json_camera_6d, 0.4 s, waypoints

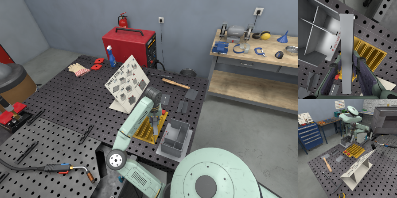R 36 145 1016, 6 68 73, -100 7 1, 26. Base. Camera 1001, -7 -69 -72
{"arm": {"position": [0.036, 0.145, 1.016], "rotation": [0.046, 0.727, -0.685, -0.997, 0.071, 0.009], "gripper": 0.026}, "base": [0.000, 0.000, 0.000]}

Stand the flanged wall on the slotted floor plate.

{"arm": {"position": [0.092, 0.171, 1.008], "rotation": [-0.365, 0.694, -0.621, -0.930, -0.239, 0.280], "gripper": 0.000}, "base": [0.000, 0.000, 0.000]}
